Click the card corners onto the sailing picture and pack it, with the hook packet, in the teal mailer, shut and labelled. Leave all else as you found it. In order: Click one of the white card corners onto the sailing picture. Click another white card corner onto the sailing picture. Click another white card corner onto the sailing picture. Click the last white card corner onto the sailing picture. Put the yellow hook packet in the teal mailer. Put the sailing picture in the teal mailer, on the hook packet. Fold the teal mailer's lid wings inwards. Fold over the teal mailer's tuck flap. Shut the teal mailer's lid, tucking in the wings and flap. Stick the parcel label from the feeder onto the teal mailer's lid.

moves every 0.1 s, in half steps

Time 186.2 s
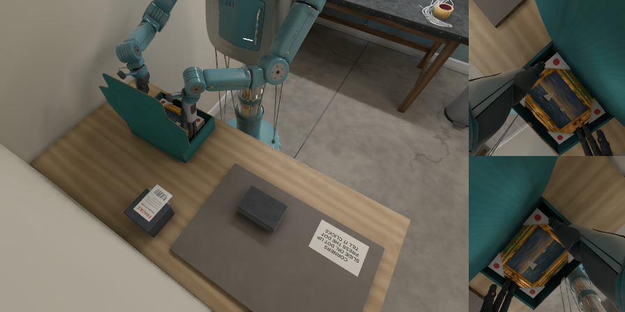C558 R422693429566555449450583525030t555604574i527643597m504654602e416653519 L440693418425556535454418534030t555396574i527357597m505347602e531653437

R523526487 L478522514509504511500e494496501
R525518485 L480516515e497498501
R526516486 L479512517i498512512m500515513e497500501
R523510487m501487512 L479506517507502512500
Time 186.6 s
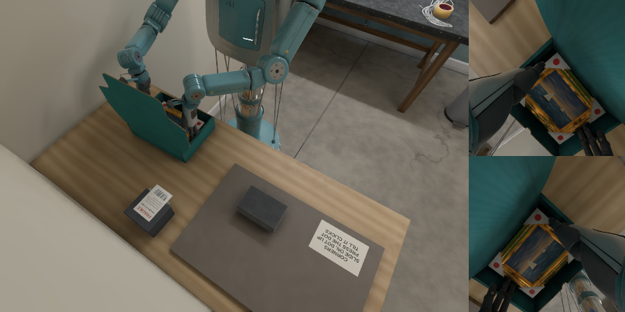C558 R422699429567555451451583526030t555604574i526644597m504653602e417653518 L439699418426556536454418533030t555396574i527357597m505347602e531652436

R523506487 L479502517
R520502489494498491500 L484498513507502512500
R514502493496498492500 L490496510506502509500m500515514
R511500495498498496500 L492496509502500504500
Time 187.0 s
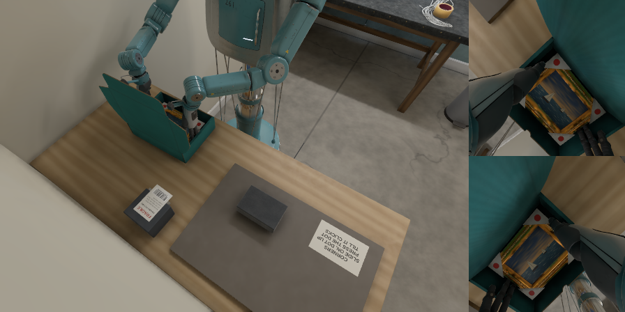C558 R421701429567556451450583527029t555604574i526642598m504652603e418653517 L440701417426557536453418533028t555396574i527358599m504349604e531652435

R511502495500498500500 L490498508500500500500m501513512
R512502493502498504500 L487500508498500496500i498511509
R514504490504500508500i499491508 L487504508496500492500i499507506e481484497
R514506490505500511500 L486506510494500491500i499505504e476480496
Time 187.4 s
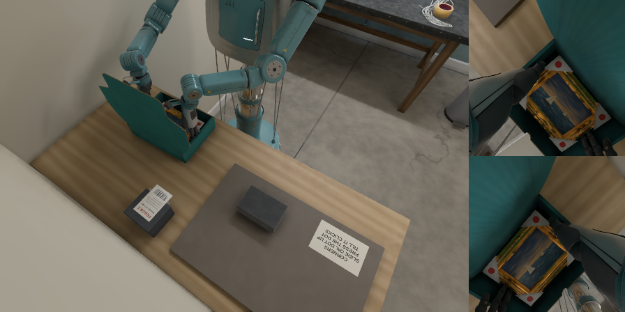C558 R421702429563563453445578530024t555604574i526638602m504647608e418653516 L440702417430563533447423535023t555396574i526363603m504354609e529650435

R516508491505500511500i499492507 L487504508494500491500m501507506e475480498
R509504494504500505500i499494506 L491502506497500493500i499503502m501506505e484484499
R504500498i499497503m501497502 L498498503i499502502m501505504e497492493
R501498498i499498502m501499501 Li499502501m501503503e504498493
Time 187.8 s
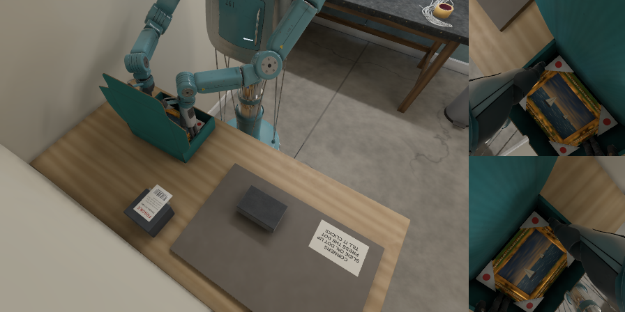C558 R421704429558568456440573534022t555604574i526637604m505645610e419652514 L440703417435569531442428538022t555396574i526363603m505355610e525646434

R503498499i499500500m501501500 Li499503502m500502502
Ri500501499 Li500500499m500500501
Ri500501499m500503498 L497500501i500499500m500499499
Ri500501498m500505495 L497500501i501498499m500498498
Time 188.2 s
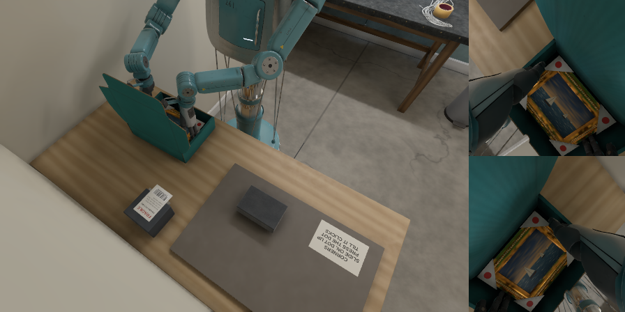C558 R422703429559567456441574533024t555604574i526639602m505647609e419653514 L439703417434568531443427538023t555396574i525363602m505353610e526646434

Ri501501498 Li501498498m500498498
Ri501502498m499504495 Li501498498m500498498
Ri501502498 Li501497498m500495494
Ri500503497 Li500496496
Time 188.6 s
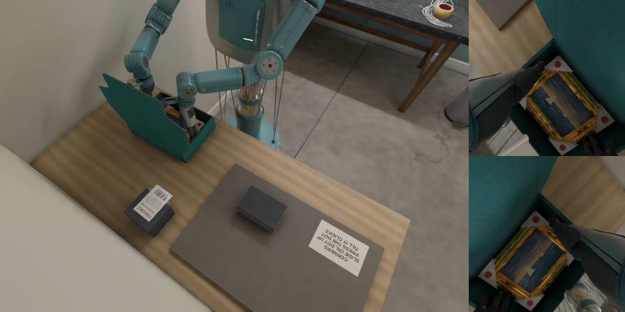C558 R422703428559567456441574533028t555604574i527641600m505652603e419653514 L439703418434568531443427537026t555396574i527359600m505351607e526646434

R500498500m500501499
Ri500502498m500501499 Li500497496
Li500498497
hold
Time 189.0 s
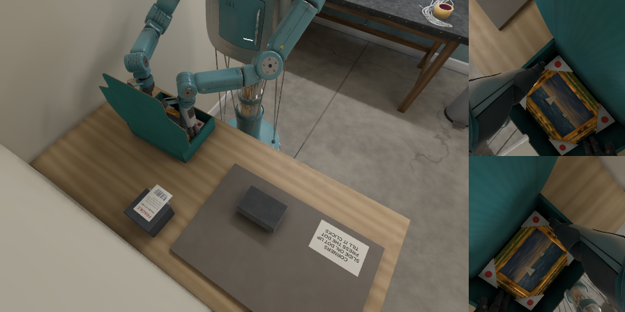C558 R422703428559567456441574533030t555604574i527643597m504653602e419653514 L439703418434568531443427537029t555396574i526358599m505347602e526646434

hold
R497492501 L501492498
R497484501 L503482499
R500472500 L500472500
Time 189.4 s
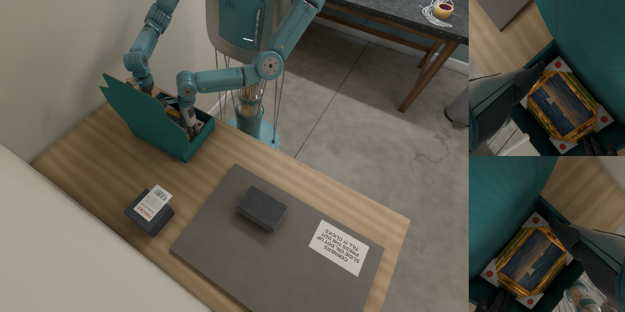C558 R422701428559567455441574533030t555604574i527643597m504653602e418652514 L439701417434568531443427537028t555396574i526359600m505347602e526646433

R503464499 L496464502
R507452497 L492452504
R509440494 L491440506
R510426492 L490426508
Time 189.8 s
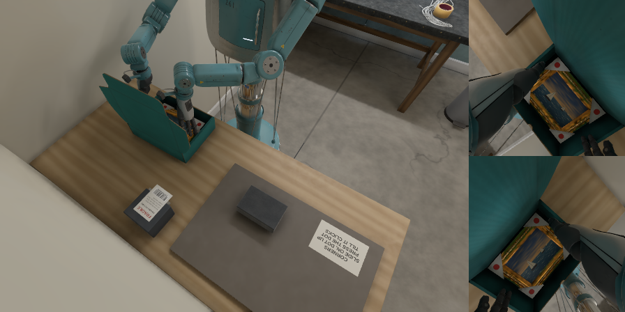C558 R423692428559567455441574533030t555604574i527643597m504653602e417650513 L438692418433568531443427537028t555396574i526359600m505347602e526644432

R509422494e484474484 L491422506
R507448497 L493446503
hold
hold
